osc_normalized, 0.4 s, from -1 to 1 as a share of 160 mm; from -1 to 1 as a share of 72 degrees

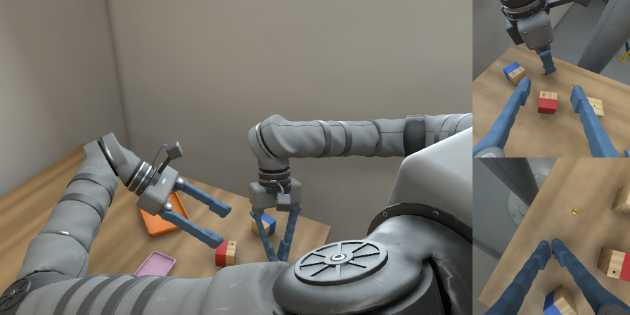R 368 18 30, -34 11 -93, 32 95 0, 4. L 449 116 104, -57 -63 -53, -74 67 0, 70. Camera -35 401 672, 68 -45 -58, -54 -84 3

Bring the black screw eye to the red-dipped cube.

[0.002, -0.002, -0.074, 0.000, 0.000, 0.007, 0.89, 0.000, 0.000, 0.000, 0.000, 0.000, 0.000, -0.13]
